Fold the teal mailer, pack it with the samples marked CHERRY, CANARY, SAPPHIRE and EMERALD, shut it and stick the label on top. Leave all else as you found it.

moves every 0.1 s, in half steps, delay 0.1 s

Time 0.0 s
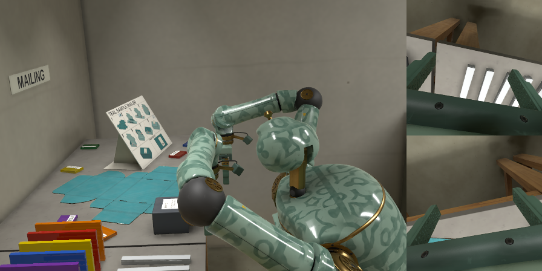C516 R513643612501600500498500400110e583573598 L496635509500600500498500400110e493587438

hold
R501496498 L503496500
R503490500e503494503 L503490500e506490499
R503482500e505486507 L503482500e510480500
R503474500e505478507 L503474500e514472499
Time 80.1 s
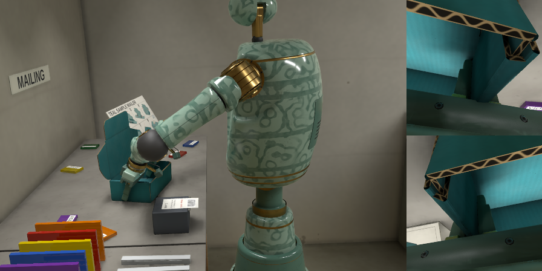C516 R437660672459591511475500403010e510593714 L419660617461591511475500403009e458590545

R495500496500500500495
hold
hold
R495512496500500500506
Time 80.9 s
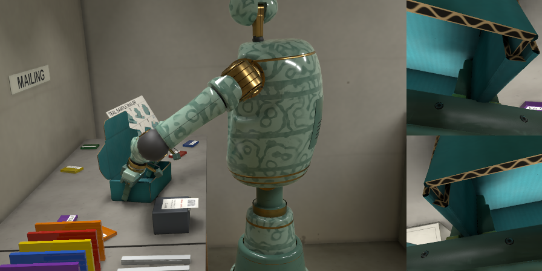C516 R437661672459590511475501403010e510594714 L419660617461591511475500403009e458590545

R495534496499498502506
hold
hold
R495528496499498504515 L497522497500500503515
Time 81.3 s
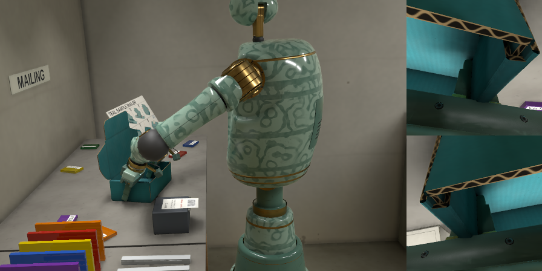C516 R437662672461591511475501403010e510594713 L419660617461591511475500403009e458590545

R494520495 L497516497
R494508498502500504511 L497504497501500506526
R500484497 L501480496
R507458495 L509454495
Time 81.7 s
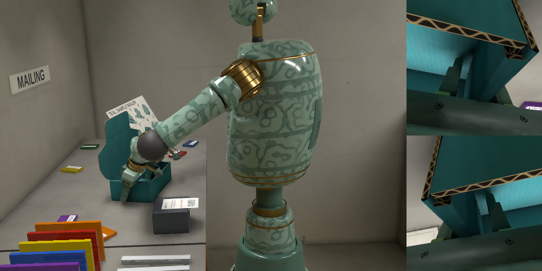C516 R437662672461592509476499403036e510594714 L419660617461591510475500403035e458590545

R519432493e501476524 L521430494
R532422493500500503504e501470530 L531420494502500501505
R535422493 L533420491
R532428493 L530428492
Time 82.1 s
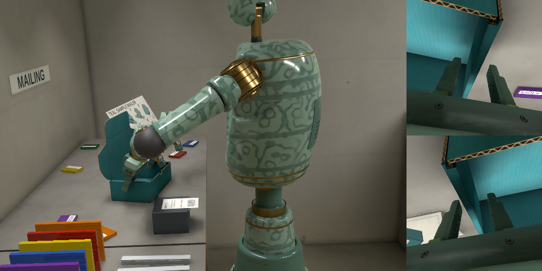C516 R440649670459591510475500403040e510590719 L423646615459591511475500403040e457585539

R519454495 L519456495
R507486498501500498500 L507484498
hold
hold
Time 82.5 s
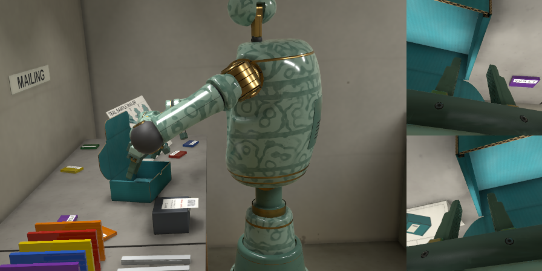C516 R445639670459590510475500403040e511586722 L427636614459591511475500403040e456581537

hold
hold
R503500500 L503500500
R506498499 L504500501
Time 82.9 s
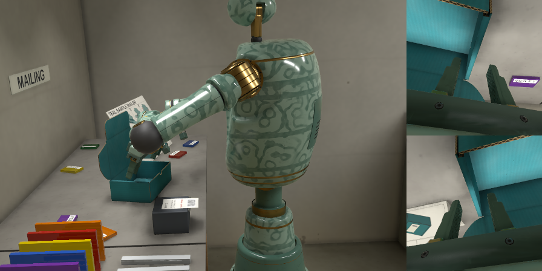C516 R445639669459591511475500403040e510586722 L427636614459591511475500403040e456581537

hold
L503500500
hold
hold
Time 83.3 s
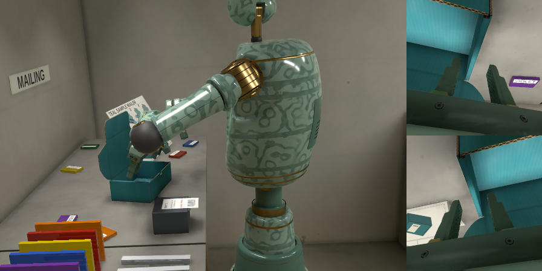C516 R445639669459591511475500403040e511586722 L427636614459591511475500403040e456581537

R529492527502492494500 L500488453498492499500e505480463
R557484553503486487500 L499476408500482497500e519464424
R570478563502482486500 L500470391501478496500
R570480563503482484500 L500472391501478496500
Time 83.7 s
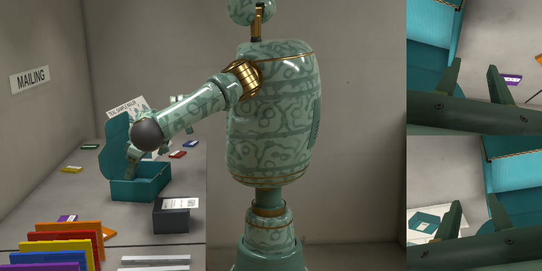C516 R453636677464593509482502402040e515584728 L427633602460591508483501401040e458577529

R568482565503482484500 L497474391501478496500
R567480563503482484500 L497474391501478496500
R570480563503484484500 L500474391499478494500
R571480564504484483500 L498472389498478496500
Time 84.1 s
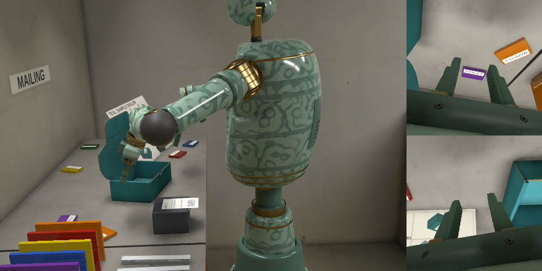C516 R467632691473596506496505400040e528577741 L427627578462592502500502400040e467568510

R568480565504482483500 L499472392500478497500
R562482560503482484500 L497474394501478496540
R539488538 L499474392501478496540
R514494514 L499472392501478496530
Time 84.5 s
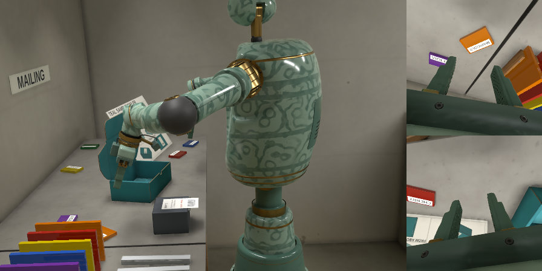C516 R481628704483598505509507401040e542570749 L426621554465593497516503401069e481558497

R503500500501500498500 L497474394499478494500
R500500500 L497474394499478494500
L499472395500478497500
L502472395500478497500
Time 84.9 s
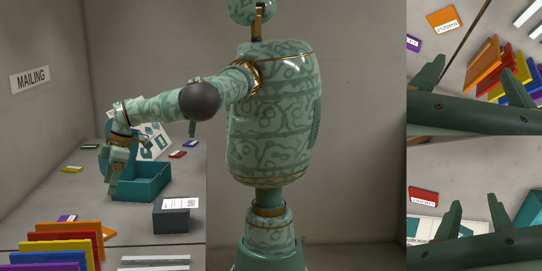C516 R482628704483598506509507401040e544569750 L426614527469595491534503406084e498546488

L500472393501480496500e543480489
L497472394501480496500e539488491
L499474395500478497500e528490495
L499474395498478496500
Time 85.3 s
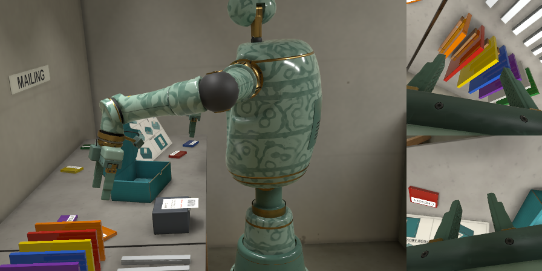C516 R482628704483598506509507401040e544569750 L426608504473596488549502413084e507543486

L499472395499478494500
L499472395501478496500
L499472395500478497500
L501474402500480497500
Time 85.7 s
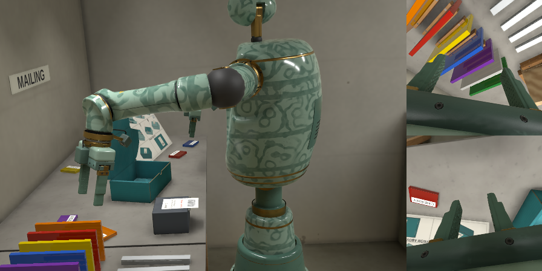C516 R482628704483598506509507401040e544569750 L425603484478596485561501421084e508541486

L500484440498488499500
L500496482
hold
hold
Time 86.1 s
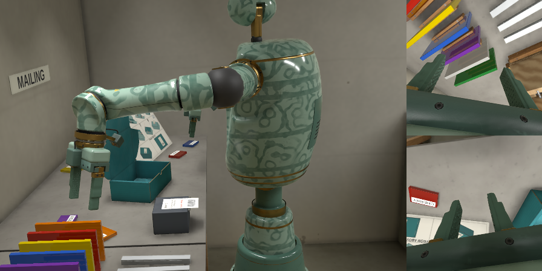C516 R482628704483598506509507401040e544569750 L425600473481597483567500426084e508541486

L500500500500500500500
hold
B501498497
B506491488
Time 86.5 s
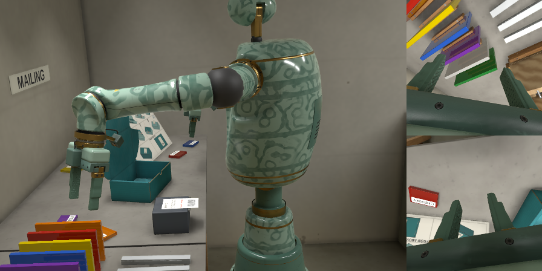C516 R482628704483598506509507401040e544569750 L425600473481597483567500426084e508541486

B512482475
B517472463
B521465453
R502502504 B524459446
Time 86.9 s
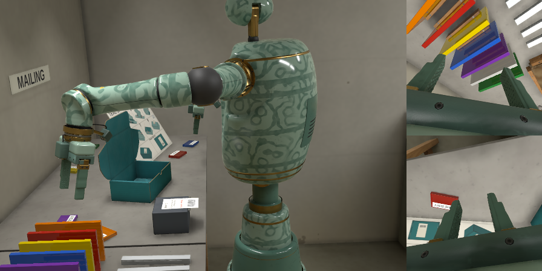C516 R487628721484598507500508400040e552569759 L411600495479597485560500420084e497541498

B526455441
B526455440
B526456441
B524459445
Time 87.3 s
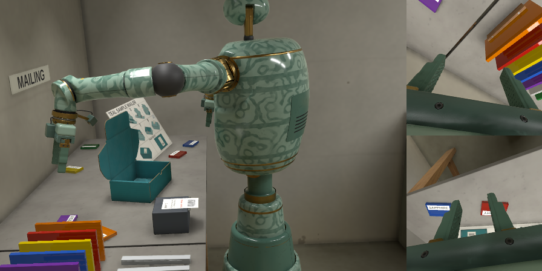C516 R506628757486598510480507402040e579569783 L386600552477597489543500410084e468541540

L503498497 B521465453
B517472463
B512481475
B506491488
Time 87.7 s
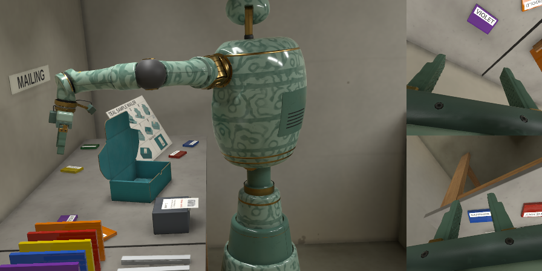C516 R521628776487598511469507405040e596569793 L377600586475597491532500405084e457541565

B503497495
B505497493
B510494486
B515490479
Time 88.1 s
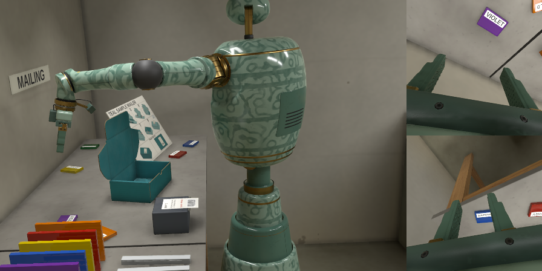C516 R522627778487598512467508406040e597569794 L375600590475597493530501405084e456541568

B519487473
B523484468
B526482464
B528481461
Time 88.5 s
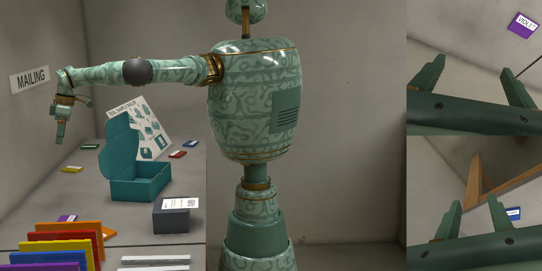C516 R530628791488598513459507409040e605569800 L367600618475597495522500402084e446541586

B530479458
B531478457
B531478457
B530479457
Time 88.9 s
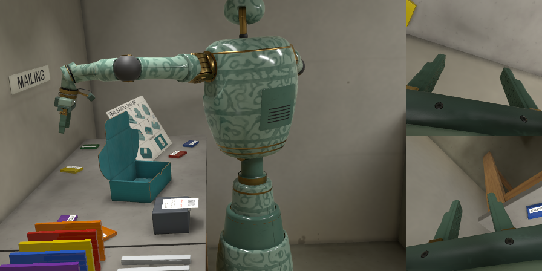C516 R543628809490598515448507415040e618569807 L359600658474597498509500400084e434541615

B528480460
B526482463
B524484467
B520486472
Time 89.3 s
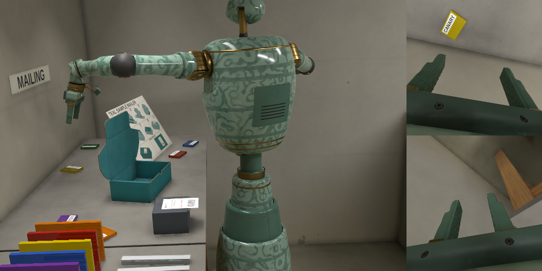C516 R557628823492598515438507422040e632569813 L356600696474597501497500400084e425541645

B516489478
B511493485
B506496491
B503498496
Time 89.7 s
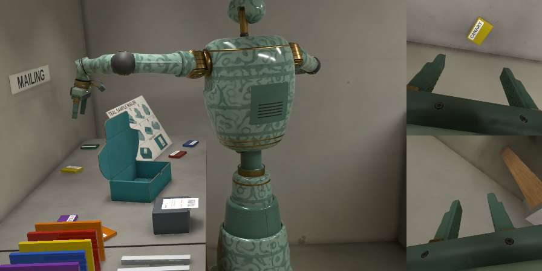C516 R565628830493598516433507426040e641569815 L357600716474597502491500400084e422541664

B503499496
B507499492
B512498487
B516497482
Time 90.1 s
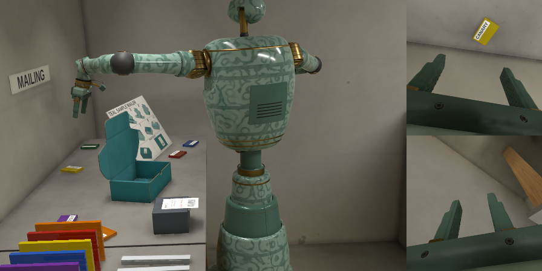C516 R567628831493598516432507427040e642569816 L356600720474597503489500401084e421541667

B520497477
B523496473
B526495470
B528494468
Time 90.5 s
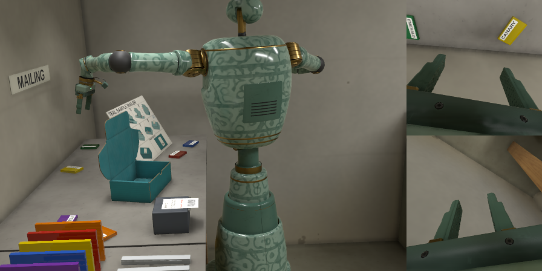C516 R573628839494598517426507433040e647569817 L355600744475597505481500402084e416541684

B530494465
B531494463
B531494463
B532494464
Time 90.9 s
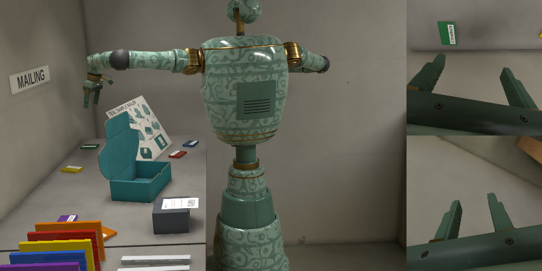C516 R583628849496598517420507441040e654569819 L356600779475597508471500404084e410541711

B532494464
B530494465
B528494467
B526495470
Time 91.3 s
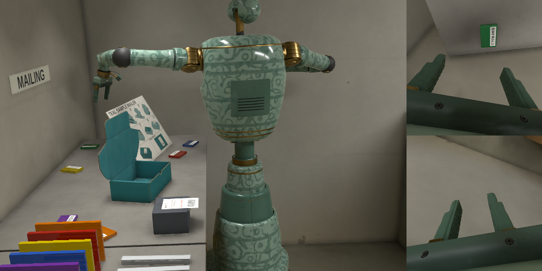C516 R595628858498598517414507450040e662569821 L361600813476597510461500408084e408541740

B522496474
B519496478
B516497482
B512498486
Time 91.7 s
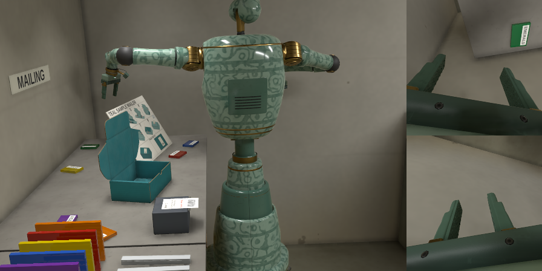C516 R604628864500598517410507457040e669569821 L367600838477597512453500412084e408541765

B508499491
hold
hold
hold
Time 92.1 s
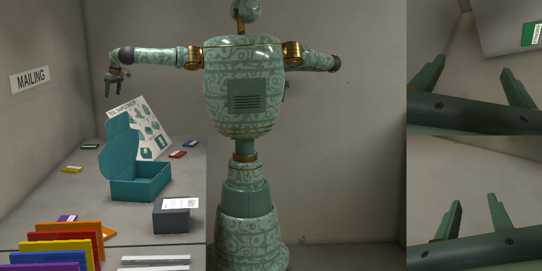C516 R606628865500598517409507459040e670569821 L369600843477597512452500412084e408541770

hold
hold
L489526473500492503500
L475552443502482504500
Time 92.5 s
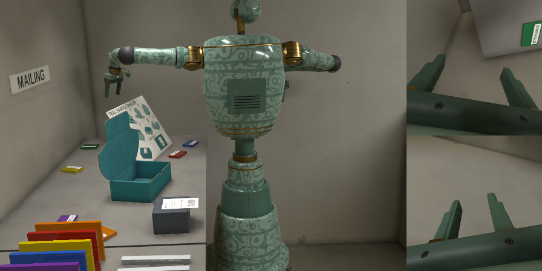C516 R606628865500598517409507459040e670569821 L368602841476596512454500411084e408540768

L469560430502478504500
L469560430502478504500
L471560434501480506500
L471560434499480504500
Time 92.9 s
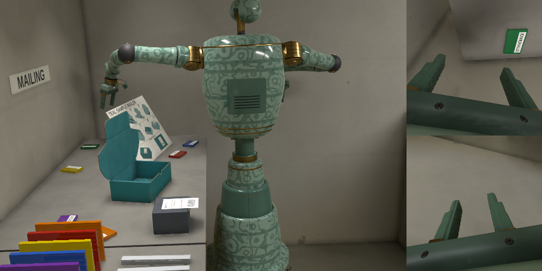C516 R606628865500598518409507459040e670569821 L362614828472596510467500406084e410538763

L471560434502480504500e502506488
L470560433502480504500e502510488
L473560433501480506500
L473562436501478506500
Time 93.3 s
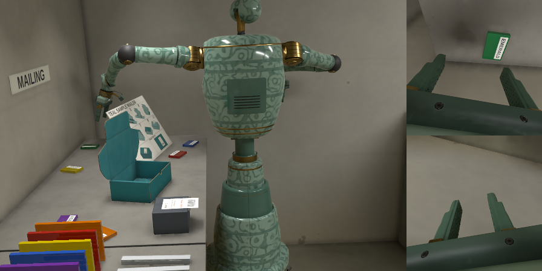C516 R606628865500598518409507459040e670569821 L355628813468595506482500402084e410539761

L477568447501478506500
L482568459501482506500
L491544477500490503500
L499512492500496500500
